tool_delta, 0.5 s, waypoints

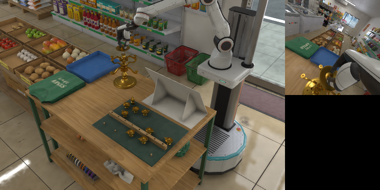R -150 907 1765, -13 99 -9, -74 -3 68, 7, tips 21 47 177, 22 85 178, 10 64 89, -14 61 80, -31 60 72. Base. Camera 2041, -1 61 79, 100 1 0

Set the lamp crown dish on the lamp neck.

R498499512500500500493t502515495i503485495m500499500r500500500l501499500 B500500500
